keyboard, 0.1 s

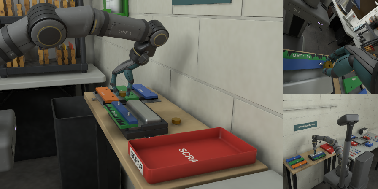R -62 254 915, 0 100 0, -93 1 36, 18, tips 12 23 104, 20 53 105, 5 55 105. Base. Camera 342, 0 27 96, 100 0 0

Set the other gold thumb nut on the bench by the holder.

> d13 f1 w4 e11 x15
